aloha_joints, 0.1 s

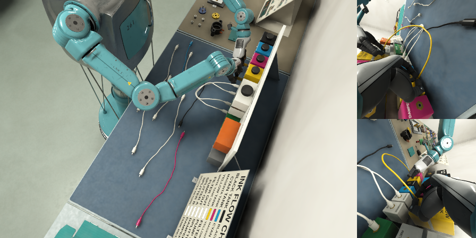R joints 60 11 -60 77 54 -55 -47, 565 41 146, 51 -1 -86, 1 100 0, 0, tips 19 37 105, 19 54 108, 7 45 63. L joints 58 41 -72 74 100 -38 -91, 565 196 54, 50 -2 -86, 4 100 0, 0, tips 20 -36 106, 19 -54 107, 7 -45 63. Torso joints 392. Base. Camera 551 -673 1088, -13 42 -90, 91 41 6
[1.013, 0.723, -1.261, 1.287, 1.737, -0.670, -1.588, 0.00, 0.020, -0.036, 0.106, 0.019, -0.054, 0.107, 0.007, -0.045, 0.063, 1.046, 0.185, -1.055, 1.340, 0.937, -0.953, -0.815, 0.00, 0.019, 0.037, 0.105, 0.019, 0.054, 0.108, 0.007, 0.045, 0.063, 0.392, 0.000, 0.000, 0.000]

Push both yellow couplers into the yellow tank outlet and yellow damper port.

[1.024, 0.695, -1.244, 1.223, 1.755, -0.677, -1.627, 0.00, 0.020, -0.052, 0.097, 0.022, -0.039, 0.098, 0.007, -0.045, 0.063, 1.060, 0.173, -1.047, 1.281, 0.953, -0.934, -0.853, 0.00, 0.019, 0.052, 0.097, 0.022, 0.040, 0.098, 0.007, 0.045, 0.063, 0.393, 0.000, 0.000, 0.000]
